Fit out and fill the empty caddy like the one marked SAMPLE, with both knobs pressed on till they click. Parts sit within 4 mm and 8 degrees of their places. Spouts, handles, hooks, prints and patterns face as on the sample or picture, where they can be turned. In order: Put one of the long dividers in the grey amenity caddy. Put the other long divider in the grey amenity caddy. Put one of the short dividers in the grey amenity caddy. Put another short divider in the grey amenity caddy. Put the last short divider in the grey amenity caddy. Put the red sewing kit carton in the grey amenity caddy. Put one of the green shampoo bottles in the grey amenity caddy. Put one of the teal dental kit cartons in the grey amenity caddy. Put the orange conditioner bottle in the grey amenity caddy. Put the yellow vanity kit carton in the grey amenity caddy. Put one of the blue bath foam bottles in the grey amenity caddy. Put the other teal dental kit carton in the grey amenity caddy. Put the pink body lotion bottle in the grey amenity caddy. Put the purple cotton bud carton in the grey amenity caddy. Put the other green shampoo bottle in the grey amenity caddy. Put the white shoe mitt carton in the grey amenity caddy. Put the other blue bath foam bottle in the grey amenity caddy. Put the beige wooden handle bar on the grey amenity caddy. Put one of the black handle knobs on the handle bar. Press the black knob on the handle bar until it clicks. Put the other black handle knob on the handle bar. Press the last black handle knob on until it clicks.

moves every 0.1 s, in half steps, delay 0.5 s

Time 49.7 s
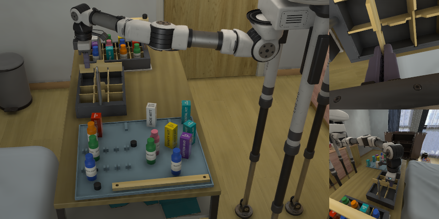C535 R422713626500600499512499401003e500654582

R498506500
R498510500
R498516500
R500518500
R500526500
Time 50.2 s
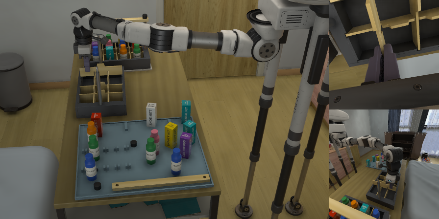C535 R422716626500600500512500401003e500655581

R500532500
R500536500
R500536500
R500532500
R500524500
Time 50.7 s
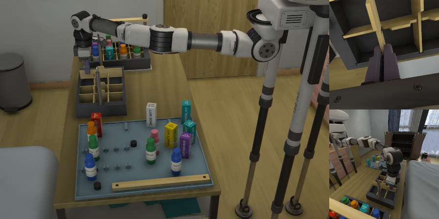C535 R422719626500600500512500401003e500657582

R500512500
R500504500
hold
hold
R500502500498500500511
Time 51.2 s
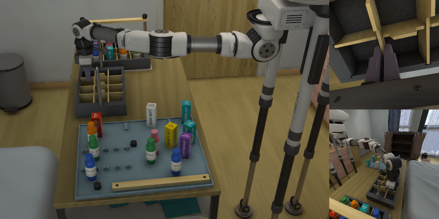C535 R422728626500600500512500401003e500662582

hold
hold
hold
hold
hold
R500488500
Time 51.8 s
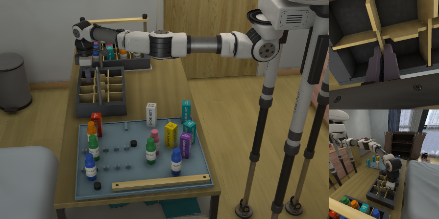C535 R422729626500600499512499401003e500663582

R500470500e500480500
R500444498e502466498
R501424494500502500500e503458494
R506414479502512500532e504452478
R510418457502526500500
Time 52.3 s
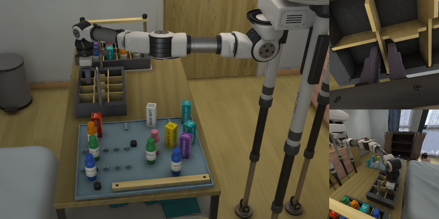C535 R422729626500600499512499401014e500663582

R514428440500534498500
R516438436500536498500
R518444436500538496500
R518448436500538496500
R518450436497538494500e518472460
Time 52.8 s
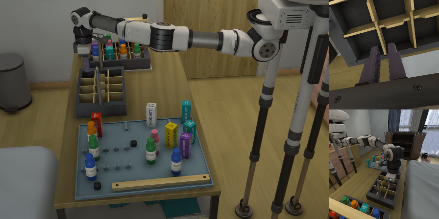C535 R422712623500600500506500400014e500654580

R518454436497536494500e517472464
R518454436497538494500e517474466
R516456434497538494500e519478466
R516458434497538494500e519478468
R516460436497536494500
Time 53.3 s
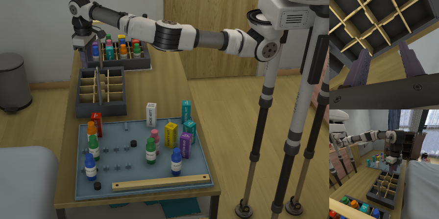C535 R427697607502600499473500404046e504646565

R516464436496536496500
R516470434496538496500
R516478434496538496500
R514486436496538496500
R514496436496536496500e523490466
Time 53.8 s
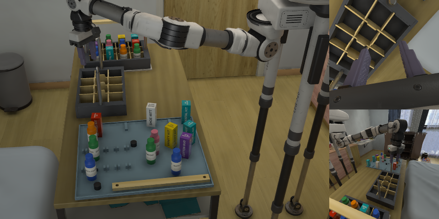C535 R432685590506600496442500419046e509639556

R514510436496536496500
R514522436496538498500
R512534439494538499500
R510542439494536499500
R510552441496536498500e524518458
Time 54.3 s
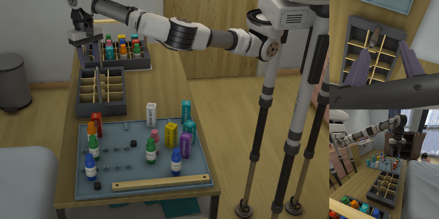C535 R436679573507599490418500443046e514636547

R509564443498538498500e528524455
R509574443500536500500e526530455
R508580453500530500500e522536460
R505576469500520500500e517536470
R503566486500512500500e506532483
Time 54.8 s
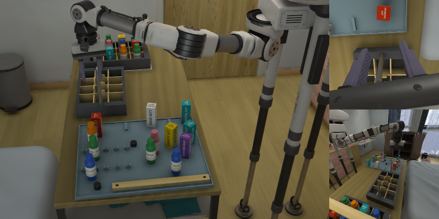C535 R440687557504599484404500473046e520638536

R501552494e501526492
R500532498e502514496
R500516500
hold
hold
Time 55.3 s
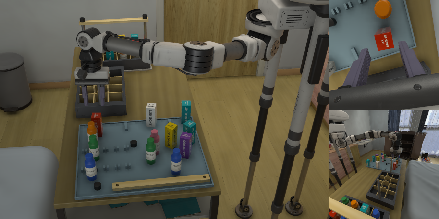C535 R442706546500598483400500498046e526646526

hold
R500508500
R500518500500502500500
R500528500
R500530500
R500528500
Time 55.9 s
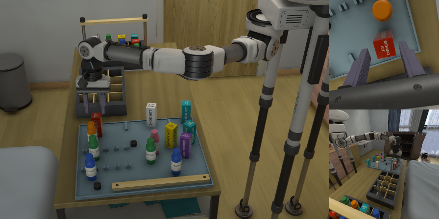C535 R442712545500598483400500500046e527650525

R500520500
R500510500
hold
hold
R500500500500500500487
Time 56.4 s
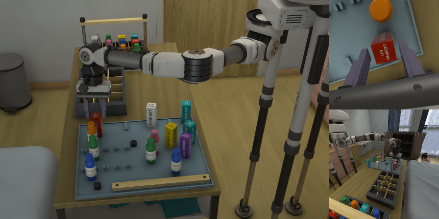C535 R442717545500598483400500500046e526652525

hold
hold
hold
R500496500
R500480500
R500458500
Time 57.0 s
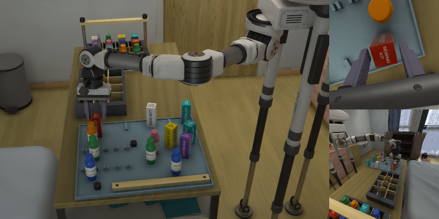C535 R442719545500598483400500500046e526654525

R500432502e503462506
R501414506e501452510
R500400516e500448516
R498394526500498500500e496448522
R499392536e493448529
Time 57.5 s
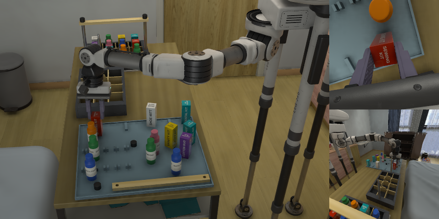C535 R442717545500598483400500500033e526653525

R500394542500496500500e491450533
R499398550e486456540
R498402558500496500500e482456548
R499408568500496500500e479458554
R499418578500496500500e477462558
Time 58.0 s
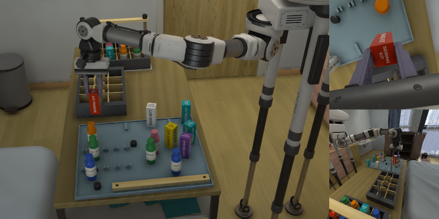C535 R442693549500598483400500500033e526642528

R497440591500494500500e472472565
R495466599500494500500e470484565
R495506595500494500500e471500553
R496542581500494500500
R497580553500494500500
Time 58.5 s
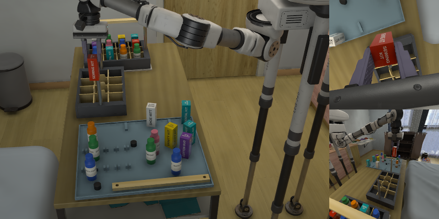C535 R441667564500598483400500496033e523630539

R499602528e485542489
R501614510500496500500e490546479
R502612502e492546477
R502600498e494546478
R500584498e494540484
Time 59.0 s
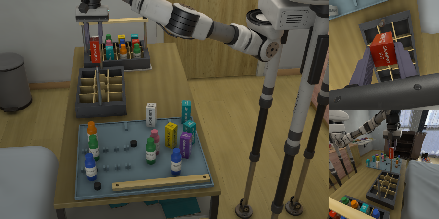C535 R440666587501598483400500491033e515627553

R500564498500498500500e497530490
R500546498e497520494
R500524498
R500508500
hold
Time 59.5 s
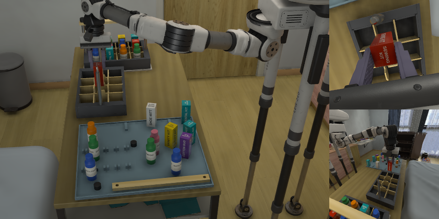C535 R440694589502598482401500489033e513639548

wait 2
R500516500502502500500
R500532500504502500500
R500548500
R500554500
R500550502e496518500
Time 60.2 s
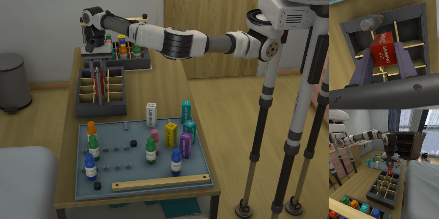C535 R440702589502598482401500488033e512644547

R500540500
R498526500
R500518500500500500509
R500508500
hold
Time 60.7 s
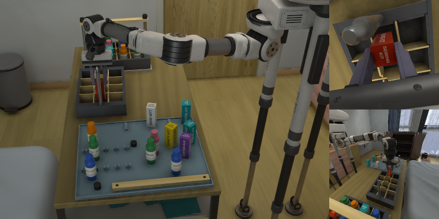C535 R440711589502599484401500489033e511649546

hold
hold
hold
R500478500
R500454500
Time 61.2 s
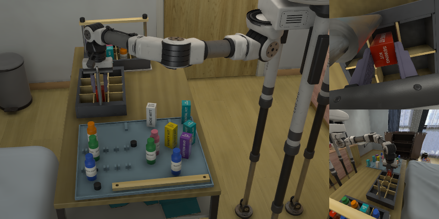C535 R440718589502599484401500489037e511652546

R500424498
R499404492500504500495e507452505
R500392484500508498500e514442503
R503388474500512500500e520444494
R510396457502516500500e528452479
R518410440504520500500e537460462
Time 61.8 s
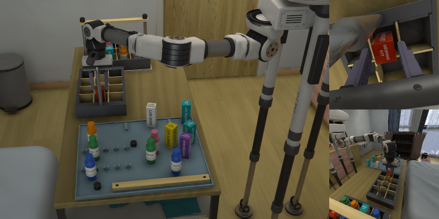C535 R440713589502599484401500489042e511650546

R533438423506522499500e550474439
R548464411508522499500e563488420
R557492404508520499500e572500413
R561508404506518499500e576506416
R565520405506518497500e581516420
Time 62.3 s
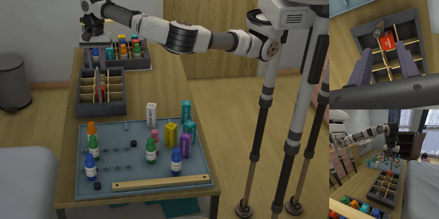C535 R441687583501599484400500497037e516637544

R565522407506518497500e578522428
R565526407506516497500e582526434
R566528409506516497500e581526442
R566530409506516497500e583528448
R564532410506516497500e582530454
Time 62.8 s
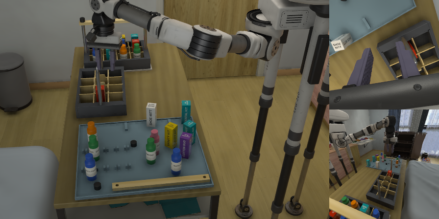C535 R453679561498600490401500516037e533634525

R564534412506516497500e581532460
R564538412506514497500e579534466
R562546414504514498500e578532472
R558552418500514498500
R544560438500512498500
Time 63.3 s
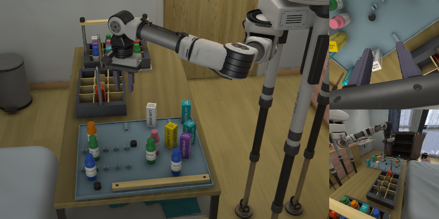C535 R471685537499600496405500531037e555640508

R530566459500506500500
R514558481
R505544491498502500500
R500524498e498504500
R500510500500500500500
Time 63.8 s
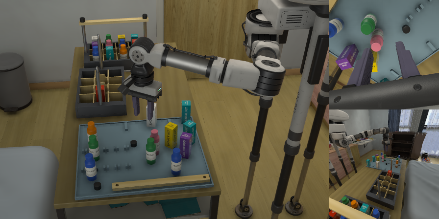C535 R488696515500600500410500543037e576649500

hold
hold
R500508502
R500520502500498500500
R500530500
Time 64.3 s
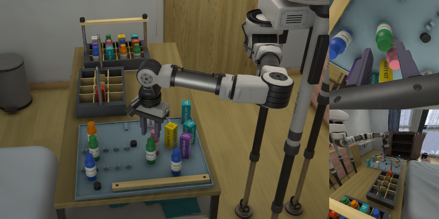C535 R492709509500600500412500547037e581657498

R500532498
R500526500
R500520500
R500510500
hold
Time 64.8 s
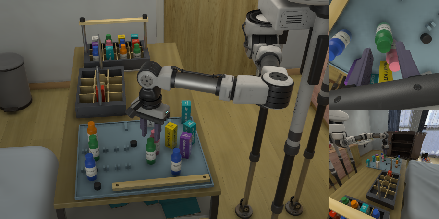C535 R492711510500600500411500546037e581657498

hold
R500500500500500500483
hold
hold
hold
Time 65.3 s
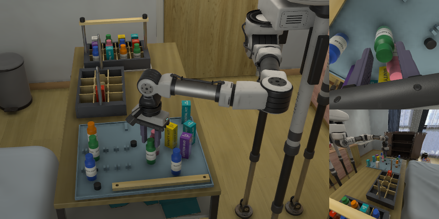C535 R492717510500600500411500546037e581661498

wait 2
R500488500
R500470500
R494452505500496500500e492470503
R485442511500488500500e480460506
R474444521500478500500
R467458529500470500500
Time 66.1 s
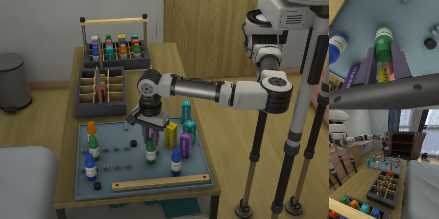C535 R492717510500600500411500546023e581661498

R459474536500464500500
R457482538500462500500
R459486538500460500500
R462488540500460500500e455484514
R462490542500460500500e453482517
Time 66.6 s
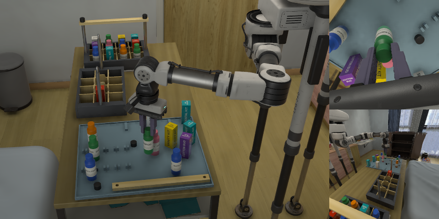C535 R489706512500600500408500538023e578654499

R460492542500462500500e457486516
R460494542500462500500e456490518
R460494542500462500500e454490520
R462492542500462500500e458492520
R462492542500462502500e456490522
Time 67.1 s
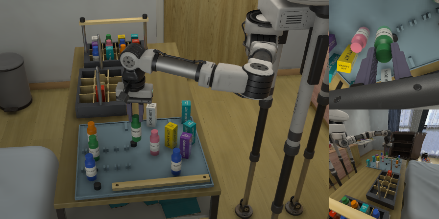C535 R479701521500600500400500505023e566651502

R462494542500460500500
R462494542500460500500
R462494542500462500500
R462494542500462500500
R462492542500462500500e459490530
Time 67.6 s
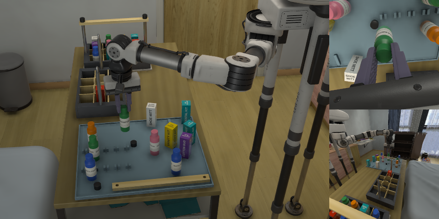C535 R468699532501600500405500470023e554648507

R462492542500460500500e461486532
R462492542498460502500
R462494542498462502500
R462494542500462500500
R462494542500462500500
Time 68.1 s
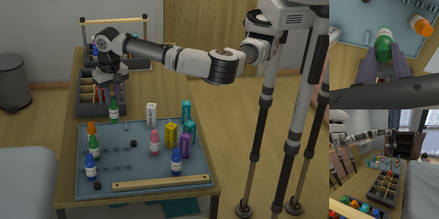C535 R458698543500600500421500439023e542646513

R462494544500462500500e460492542
R464494544500462500500e464492542
R464492544500460500500e464494544
R466494545500460500500e466496543
R466494547500462502500e468496543
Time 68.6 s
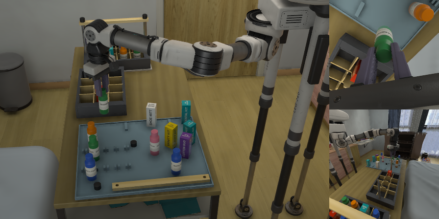C535 R447696553500600499447500415023e531644522

R469494549500462502500e468500543
R471496551500462500500e472500545
R473498553500462500500e472498547
R475498553500462500500e473498549
R475498555500462500500
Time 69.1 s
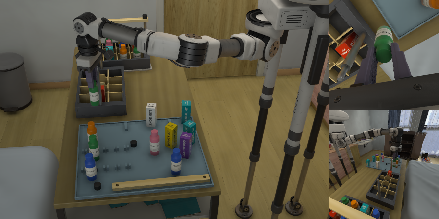C535 R438695565501600499480500402023e521643533

R479504550500464500500
R482512544500470502500
R487520529500478502500
R494528517
R499526506500496500500
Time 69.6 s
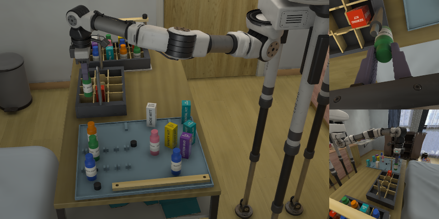C535 R430694578500600500514499401023e513642545

R500514502
hold
hold
R500516500
R498534500e498512498
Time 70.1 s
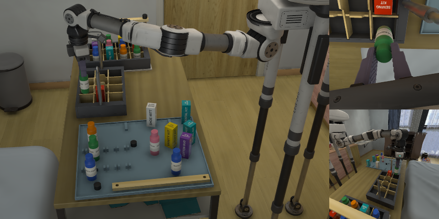C535 R425698587500600499537500407023e509645553

R498550500e498520496
R500554500e497524494
R502550500e501522492
R500540500e500518496
R500526500e500512498
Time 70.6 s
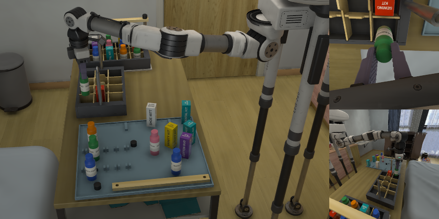C535 R425701588500600500537500407023e508647553

R500518500500500500510e502506498
R500508500e502504498
Re500502500
hold
hold
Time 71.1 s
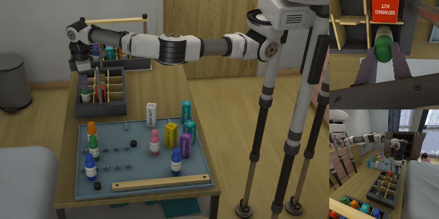C535 R425714587500600499537500407023e508652552

hold
hold
hold
R500478500
R500454498
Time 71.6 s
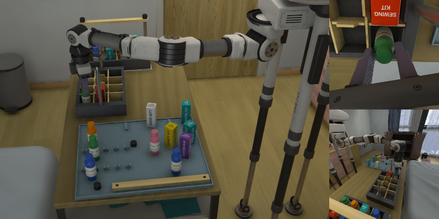C535 R425716588500600499537500407033e508653552

R503426492
R510410483500498500513e513454491
R521400470500494500500e524444478
R534402459500492500500e531444465
R549410449500490498500e543448450
R561420448502490498500e553450441
R575440447500488500500
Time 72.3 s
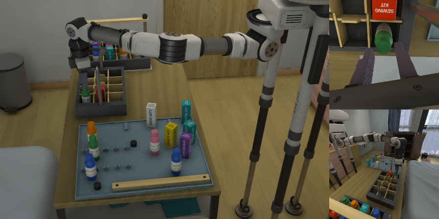C535 R425708587500600499537500407033e508650552

R589460447500486500500
R600482448500486498500
R604500448500488498500
R604514450500488498500e583514420
R602520450502488498500e587520425
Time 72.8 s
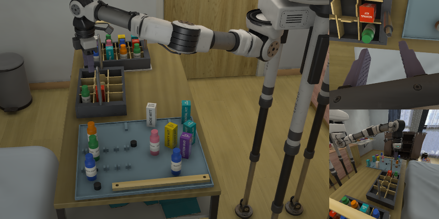C535 R436683577500600500544500410046e518636541

R602526450502488498500
R602528450500488498500
R602530452500488498500e602510448
R602532452502488500500e604512456
R602534452502488500500e609516461
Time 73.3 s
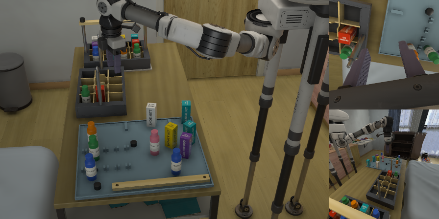C535 R461679564499600499554500416046e539631521

R600534452500488498500e610516469
R598536452500488498500e608520478
R598540452500488498500e613524483
R596546455500490498500e613528489
R588552457500490500500
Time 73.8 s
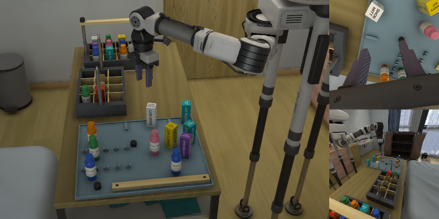C535 R488686551500600500563500422046e565635506

R569558467502492500500
R546562478500494498500
R523556490500498498500
R508544497
R502524498
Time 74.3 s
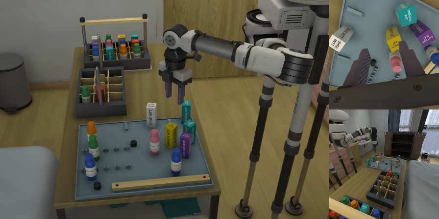C535 R514696540500600499570500429046e595640501

R500510500
hold
hold
R500510500
R500522500e498500500
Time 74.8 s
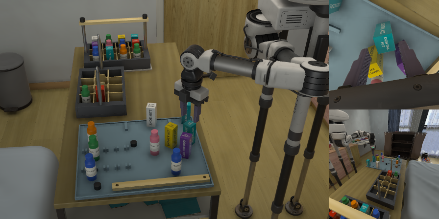C535 R525710535500600500573500432046e608649501

R500534500e498508498
R500536500
R500532500
R500524500
R500512500
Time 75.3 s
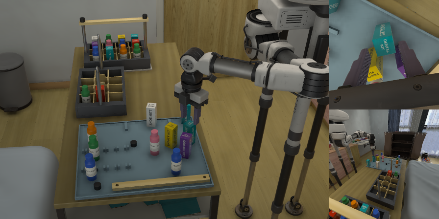C535 R525712535500600500573500432046e608650501

hold
hold
R500500500500498500487
hold
hold
